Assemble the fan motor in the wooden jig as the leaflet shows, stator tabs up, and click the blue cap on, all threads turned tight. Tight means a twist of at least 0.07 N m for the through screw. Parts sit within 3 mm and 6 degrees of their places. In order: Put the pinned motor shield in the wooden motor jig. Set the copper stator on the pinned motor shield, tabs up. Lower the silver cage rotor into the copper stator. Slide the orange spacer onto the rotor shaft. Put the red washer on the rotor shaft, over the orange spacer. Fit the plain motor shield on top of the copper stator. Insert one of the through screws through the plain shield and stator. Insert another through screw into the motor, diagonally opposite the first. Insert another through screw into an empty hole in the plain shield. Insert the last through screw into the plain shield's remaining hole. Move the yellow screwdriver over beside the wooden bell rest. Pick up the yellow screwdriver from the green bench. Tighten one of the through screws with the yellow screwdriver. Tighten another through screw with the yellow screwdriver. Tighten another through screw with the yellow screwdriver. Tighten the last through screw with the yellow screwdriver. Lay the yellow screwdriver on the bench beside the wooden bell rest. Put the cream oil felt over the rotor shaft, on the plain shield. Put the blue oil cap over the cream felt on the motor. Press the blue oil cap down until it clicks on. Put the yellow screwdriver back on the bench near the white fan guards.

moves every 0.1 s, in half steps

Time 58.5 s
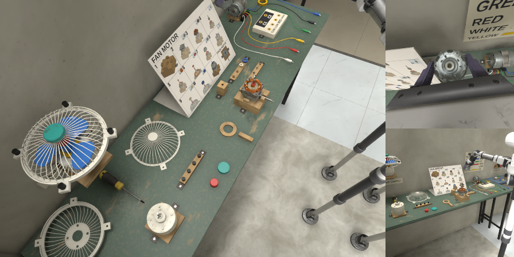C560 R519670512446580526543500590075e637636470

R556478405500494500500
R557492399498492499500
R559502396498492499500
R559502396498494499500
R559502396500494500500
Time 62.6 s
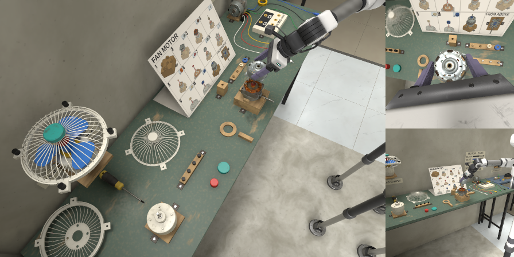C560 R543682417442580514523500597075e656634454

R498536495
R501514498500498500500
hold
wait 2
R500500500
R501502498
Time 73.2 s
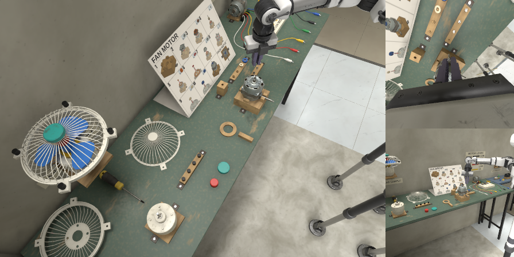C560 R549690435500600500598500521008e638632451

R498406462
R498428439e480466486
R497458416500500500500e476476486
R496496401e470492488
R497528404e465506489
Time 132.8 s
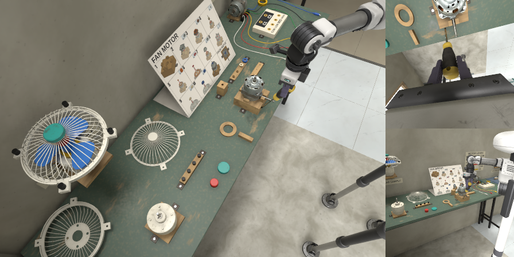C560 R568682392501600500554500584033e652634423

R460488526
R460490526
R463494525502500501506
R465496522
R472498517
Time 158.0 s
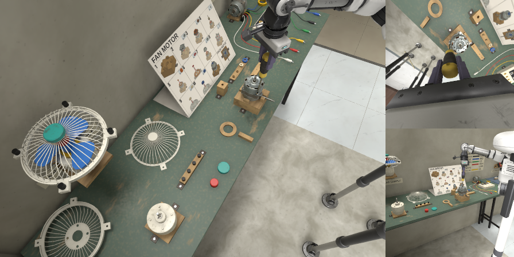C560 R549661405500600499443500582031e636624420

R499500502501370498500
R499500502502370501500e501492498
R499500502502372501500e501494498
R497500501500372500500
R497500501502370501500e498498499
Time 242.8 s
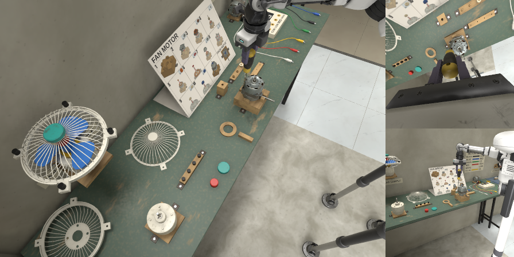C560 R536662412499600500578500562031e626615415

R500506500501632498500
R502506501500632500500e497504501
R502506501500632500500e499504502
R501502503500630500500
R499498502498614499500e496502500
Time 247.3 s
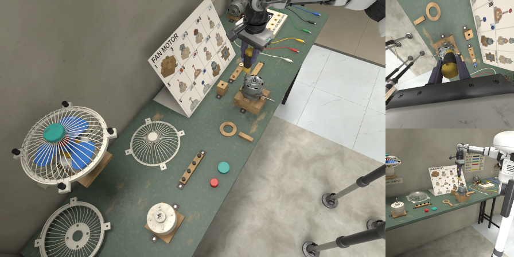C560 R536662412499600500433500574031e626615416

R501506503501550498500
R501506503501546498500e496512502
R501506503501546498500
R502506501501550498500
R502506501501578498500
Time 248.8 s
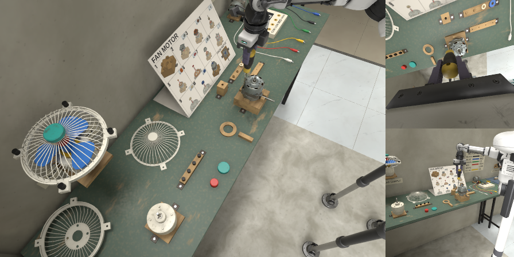C560 R536662412499600500559500581031e626616416

R500504500500520500500
R500506500500542500500
R500506500500562500500e499502502
R500506500500568500500e497514505
R499506502500550500500
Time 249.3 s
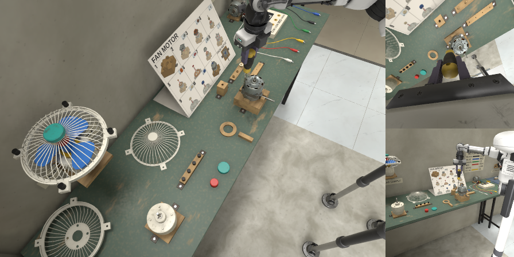C560 R536662412499600501583500556031e626616416

hold
hold
hold
R499504502500494500500
R499500502500486500500
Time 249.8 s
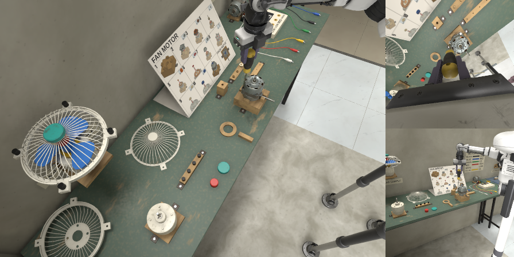C560 R536662412499600500587501550031e626616416

R500494500
R500484500500490500500
R500476500500464500500
R497474501500432500500
R496476502501410498500
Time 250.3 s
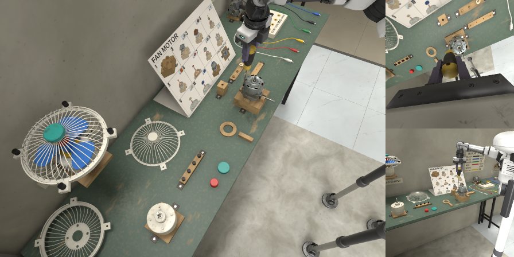C560 R536658412499600500565500576031e625617416

R498476503501402498500
R502478508501394498500
R506482515500390500500
R511488525500384500500
R516490532501382498500
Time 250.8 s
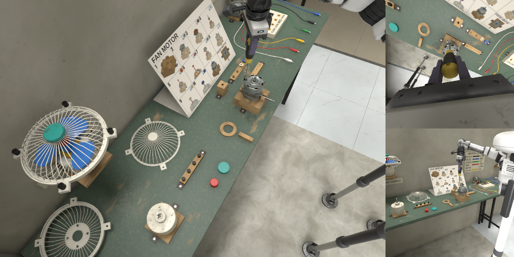C560 R537654416499600500476500597031e624620417

R519492536501380498500e512510507
R518494533501378498500e514498503
R516500529501378498500e511502504
R513504526501378498500e509508505
R512508523499378497500e512500502
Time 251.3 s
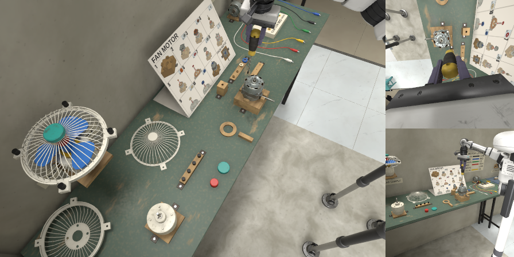C560 R541653423500600500404499528031e627622418

R513510521499378497500e512500502
R511510518500382500500e509510505
R507512511500386500500e512502502
R504516505501390498500e506498501
R501516498501394498500e501506503
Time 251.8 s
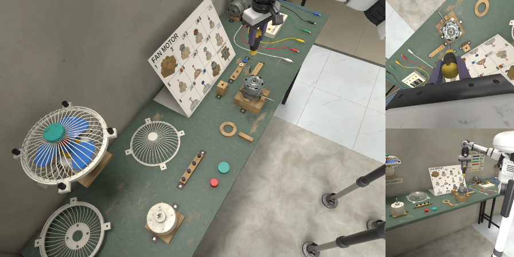C560 R543657426500600500424500435031e630622419

R499518497498402499500e499520506
R499516497498412499500
R501510498500444500500
R501504498
R500500500500496500500
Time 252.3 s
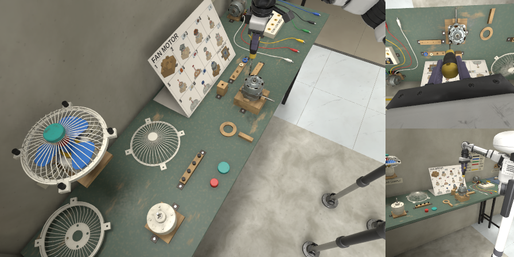C560 R543659426500600500465500406031e630626420

R500500500
hold
R501500498
R502500497
R505504496
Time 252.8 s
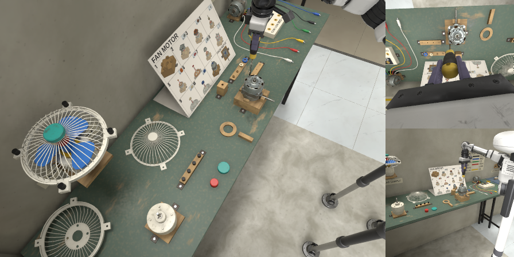C560 R543660426500600500465500406031e630626420

R504508498
R500510500
R500512500
R500510500500526500500
R500506500500572500500
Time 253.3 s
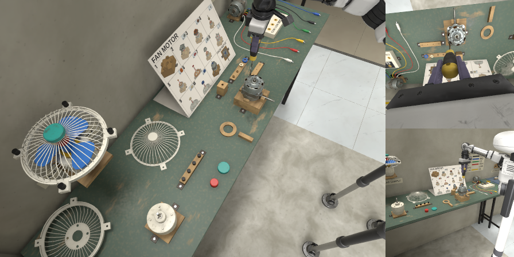C560 R544662425500600500454500411031e631627420

R500504500500612500500
R500504500500626500500
R502504501500630500500
R502504501500630500500
R500504500500630500500
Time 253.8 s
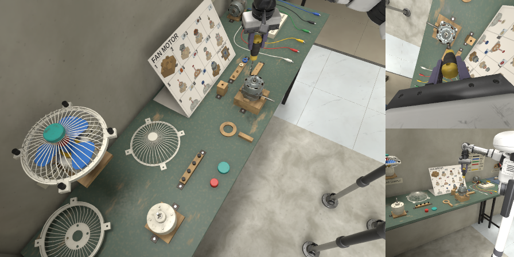C560 R544662425500600499400500498031e632622419

R500504500500628500500
R500506500500628500500
R500506500502628501500
R500506500502630501500
R500506500500630500500e504484493
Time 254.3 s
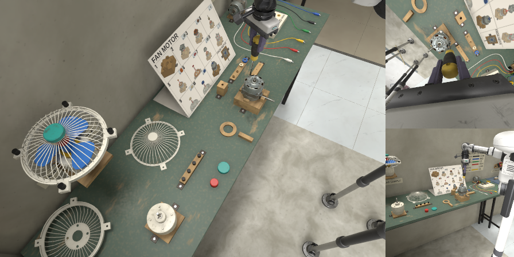C560 R544662425500600500453500588031e633616417

R501506503500630500500e502494497
R499506502500630500500
R500506500500630500500e499502502
R500506500503628499500
R500506500501610498500e497502501
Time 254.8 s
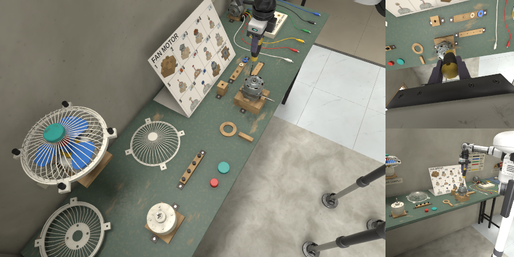C560 R544662425500600500557500582031e633614417

R501506503500580500500e500512504
R501506503500556500500
R501506503500546500500e501506503
R502506501501544498500
R500506500501544498500
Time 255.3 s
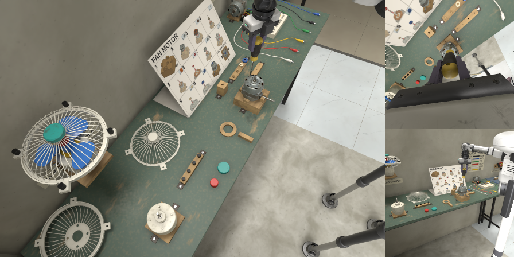C560 R544662425499600500588501548031e633615417

R502506501501560498500e499494497
R501506503500592500500e498506503
R501506503500618500500
R499506502501628498500e497504501
R500502500501628498500e496502500
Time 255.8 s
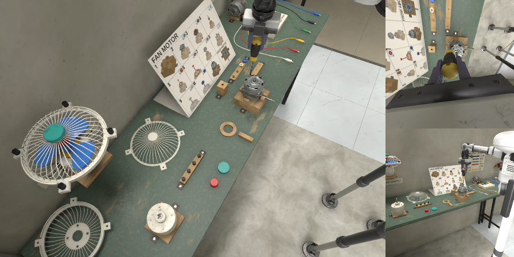C560 R543662425500600500593501464031e633614417

R499498502501628498500
R501496503500576500500
R502496501500482500500
R503496499501406498500
R500498500501376498500
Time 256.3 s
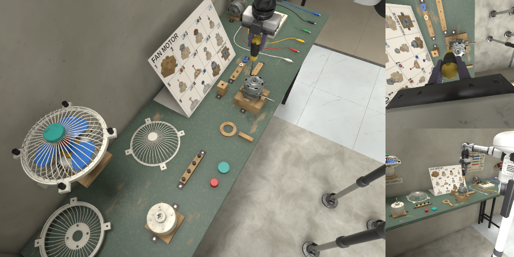C560 R544661425500600500592500460031e633615417

R500500500501372498500
R500500500498372499500
R500500500498370499500
R500500500500370500500
R500500500500370500500
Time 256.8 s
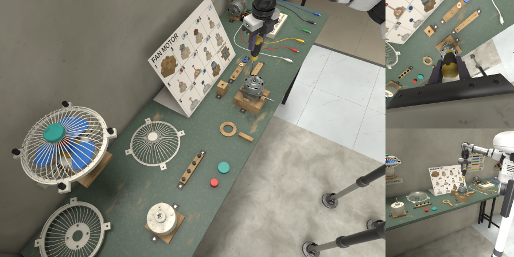C560 R544661425500600500576500564031e632621419

R500500500500372500500
R500498500500372500500
R500500500500372500500
R500500500501370498500e501496498
R500500500501370498500
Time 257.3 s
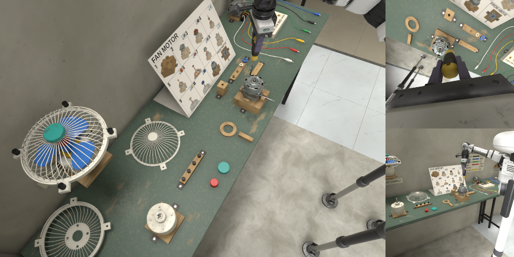C560 R544661425500600500476500597031e631625420

R500498500500372500500
R500500500500372500500e502502501
R499500502500372500500e502486497
R499498502501370498500
R500498500501370498500
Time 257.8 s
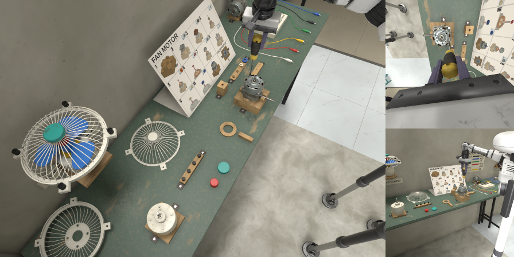C560 R544661425500600500402500522031e632624420

R500502500499370497500e498498499
R500500500498372499500
R500498500500372500500
R500502500500370500500
R500508500501370498500
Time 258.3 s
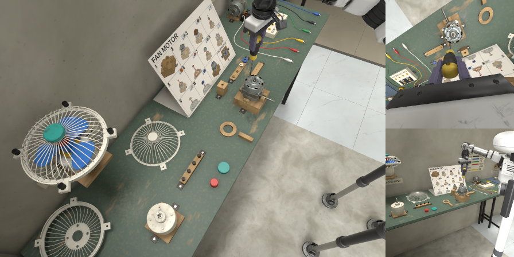C560 R544661426500600500437500422031e631626420

R500508500501398498500
R500504500500446500500
R500504500500484500500
hold
hold
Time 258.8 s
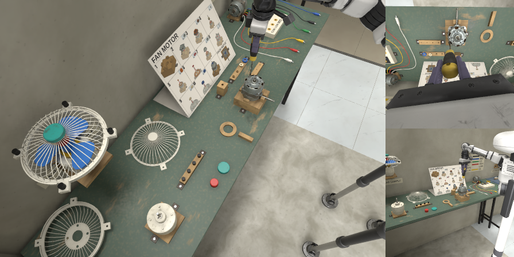C560 R544662425500600500468500405031e630629421

hold
hold
R499504502500550500500
R499506502500598500500e505482496
R499506502500626500500
R502506501500630500500
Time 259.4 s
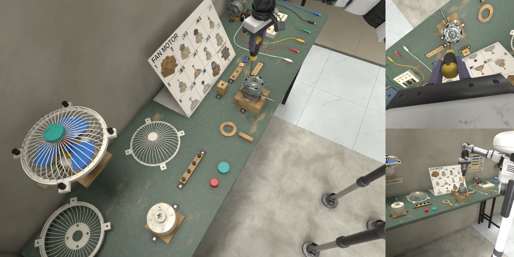C560 R543662425500600500418500442031e631626420

R502506501500632500500
R502506501500630500500
R500506500500630500500
R500506500500630500500
R500506500502632501500
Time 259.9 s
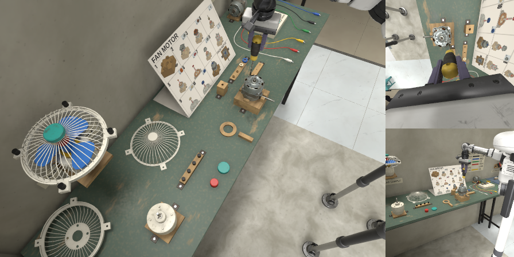C560 R544662425500600500412500547031e632621419

R500506500502632501500
R500506500500630500500
R499506502500630500500
R499506502500630500500e502492497
R500506500502626501500
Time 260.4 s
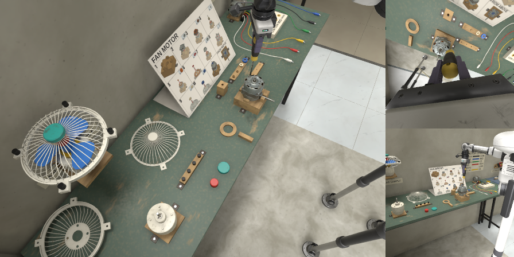C560 R544662425500600500503500600031e633615417

R502506501502598501500
R502506501500568500500e503496499
R501506503501550498500e496516507
R499506502501546498500
R501506503501544498500
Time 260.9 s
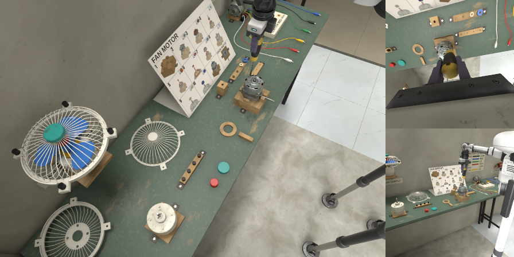C560 R544662425500600500554500584031e633616417

R502506501500550500500
R502506501501576498500e501496498
R500506500501608498500e496508502
R499506502501626498500
R501506503500630500500e497502501
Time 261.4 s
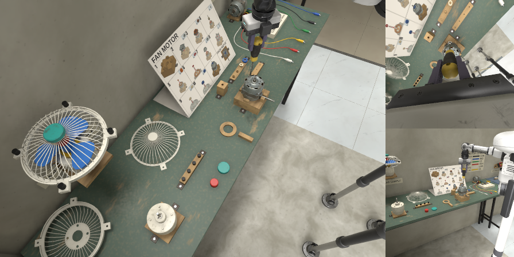C560 R543662425500600500598500521031e633615417

R501506503500630500500e499504502
R502506501500632500500
R500502500501632498500e498500499
R500498500501614498500
R501496503499532497500
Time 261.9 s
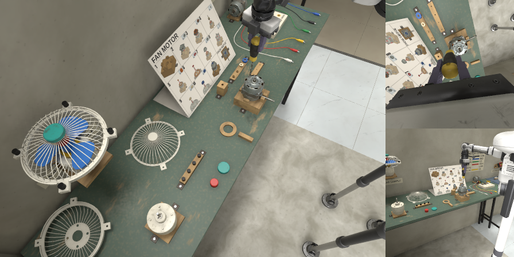C560 R543662425500600500568500427031e633615417

R502496501498440499500
R502498501501384498500e498532512
R501500498501372498500
R500500500501372498500e499518506
R500500500498372499500
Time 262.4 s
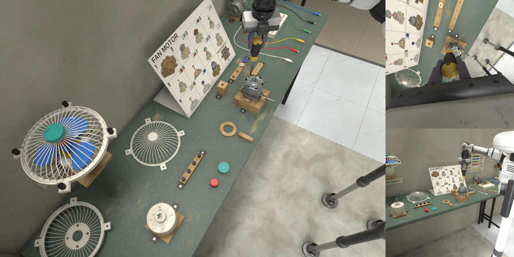C560 R544661425500600500599500516031e632620418

R502500501498372499500
R500500500500370500500
R500500500500370500500
R500500500501370498500
R500500500501372498500e499508502
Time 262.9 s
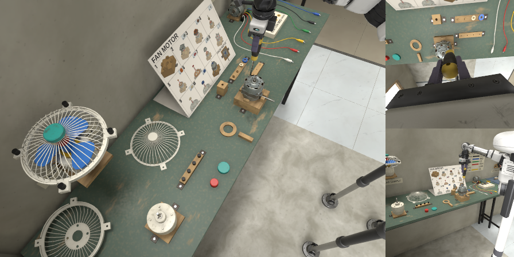C560 R544661425500600500529500596031e631624420

R500500500500372500500e503494499
R499500502500372500500
R499500502500370500500
R499500502500370500500e500500500
R499500502500370500500e504492498
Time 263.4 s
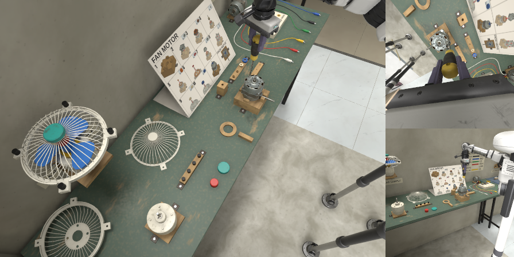C560 R544661425500600500427500569031e631625420

R500500500501372498500
R500500500501372498500e497506501
R500500500501370498500e501494498
R500500500500370500500
R500498500500370500500
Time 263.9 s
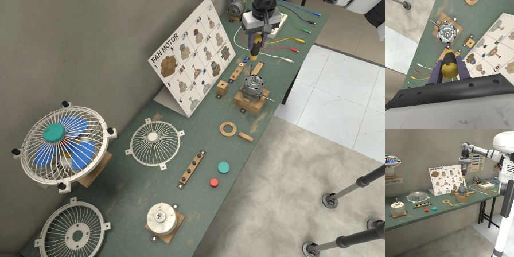C560 R544661425500600500406500465031e631624420

R498500499501372498500e498496499
R498504499501372498500e499490497
R500508500501380498500
R500508500500420500500
R499506502500466500500
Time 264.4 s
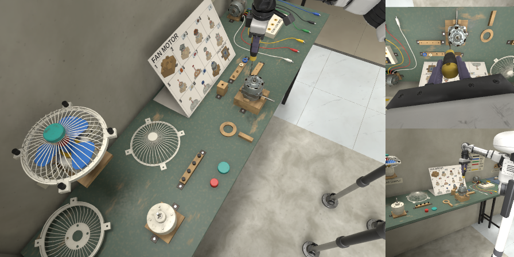C560 R544662425500600500469500405031e631625420

hold
R499506502500500500500
hold
R499506502500528500500
R500506500500576500500
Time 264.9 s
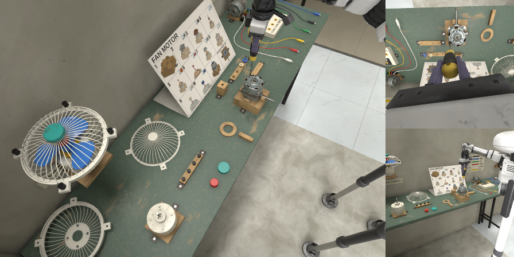C560 R543662425500600500460500408031e631625420

R502506501500614500500
R502506501499628502500
R502506501500630500500
R500506500500632500500e505472491
R500506500500632500500
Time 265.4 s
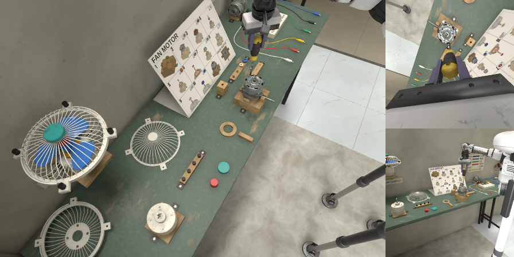C560 R544662425500600500400500493031e632620419

R500506500500632500500
R500506500500632500500
R500506500500632500500
R502506501502632501500e503496499
R502506501502632501500
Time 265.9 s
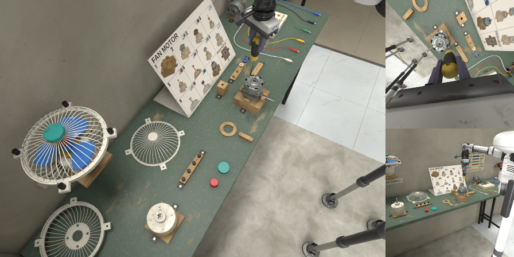C560 R544662425500600500450500586031e633615417

R501506503500632500500e500512504
R499506502500632500500
R499506502500632500500e499504502
R500506500502632501500e501502503
R502506501502632501500
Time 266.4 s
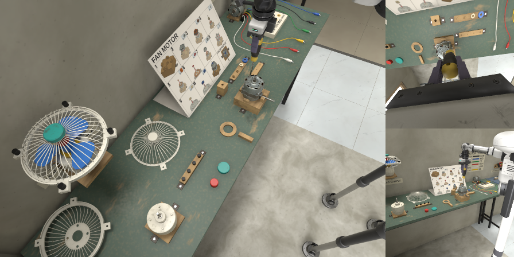C560 R544662425499600500555500583031e633615417

R501506503500632500500e499504502
R499506502500632500500
R499506502501632498500e496502500
R500506500501632498500e497504501
R501506503500632500500
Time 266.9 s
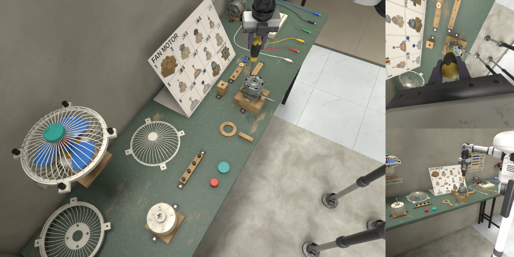C560 R543662425500600500599500487031e633615417

R501504503500630500500e499506502
R501498503500632500500
R500496500501578498500
R500496500501484498500e498508503
R501498498501406498500
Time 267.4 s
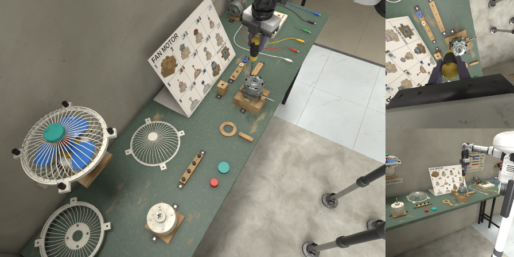C560 R544661425500600500581500442031e633615417

R500500500499376497500
R500500500500372500500
R502500501500370500500e502516505
R502500501500370500500
R500498500501372498500
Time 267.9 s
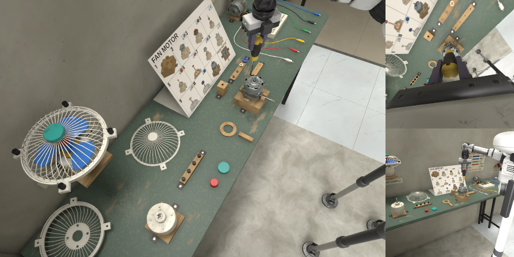C560 R544661425500600500588500547031e632620419

R500500500501372498500
R500500500500372500500
R500500500498370499500
R500500500500370500500e495512504
R500500500501370498500e498496499
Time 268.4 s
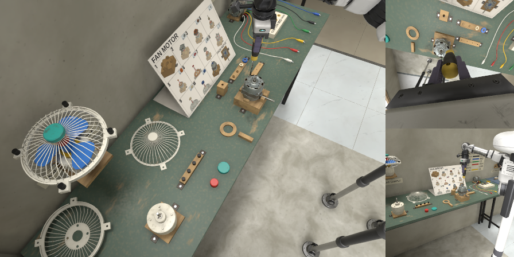C560 R544661425500600500497500600031e631625420

R501500503500372500500
R501500503501372498500
R499500502500372500500e501494498
R498500499501370498500
R500498500500370500500
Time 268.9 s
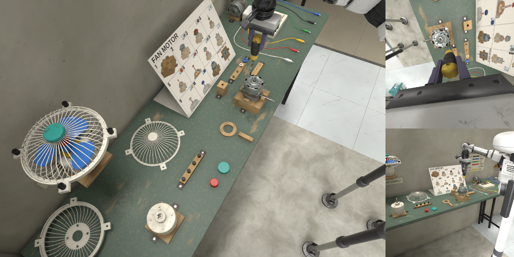C560 R544661425500600500409500542031e631624420

R498500499501370498500e500500500
R499500502501372498500e502488497
R500500500501372498500
R500500500500372500500
R500502500498370499500e500498500
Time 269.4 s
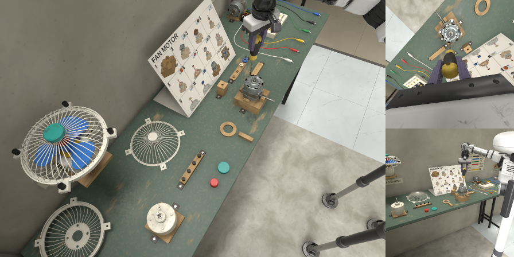C560 R544661425500600500422500437031e631626420

R500506500499370497500e501492498
R500506500500398500500
R500506500500446500500
R500506500500482500500
hold
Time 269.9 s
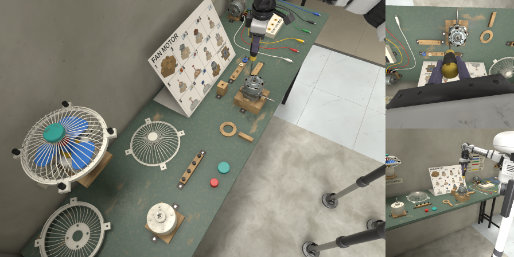C560 R544662425500600500470500405031e631625420

hold
R499506502500552500500
R499506502500602500500
R499504502500628500500
R500506500502630501500
